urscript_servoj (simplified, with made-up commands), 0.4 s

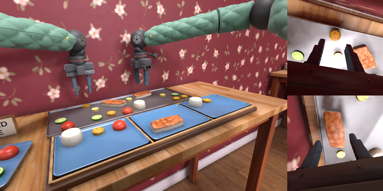R joints 115 39 -116 89 -71 81 -57, 871 -233 941, 0 0 -100, -98 -19 0, 60. L joints 108 25 -106 82 -73 84 -126, 890 53 941, 0 0 -100, 0 -100 0, 44. Torso joints 495. Camera 194 133 1115, 83 -46 -31, -50 -87 -5
right: servoj([2.0107, 0.6720, -2.0179, 1.5477, -1.2322, 1.4190, -0.9915])
right: rq_move(115)
left: servoj([1.8905, 0.4293, -1.8487, 1.4242, -1.2709, 1.4729, -2.2024])
left: rq_move(153)
set_torso([0.495])

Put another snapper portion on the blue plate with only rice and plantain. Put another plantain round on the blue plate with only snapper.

right: servoj([2.0010, 0.6727, -2.0194, 1.5500, -1.2392, 1.4102, -0.9893])
left: servoj([1.8799, 0.4309, -1.8510, 1.4274, -1.2796, 1.4640, -2.2004])
